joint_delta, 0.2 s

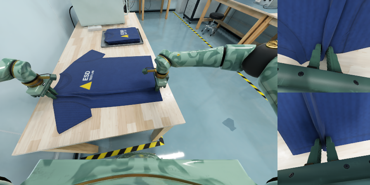R joints 101 25 -111 90 -113 81 -53, 525 -114 15, 1 1 -100, 100 9 1, 13. L joints 109 73 -122 87 -107 77 -95, 468 505 14, 0 -1 -100, -100 -9 0, 15. Torso joints 260. Base. Head 0 56. Camera 170 0 483, 57 0 -82, 0 -100 0

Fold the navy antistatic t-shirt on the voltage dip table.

R496496500490505501493497 L497500500500501496501497 B500500500
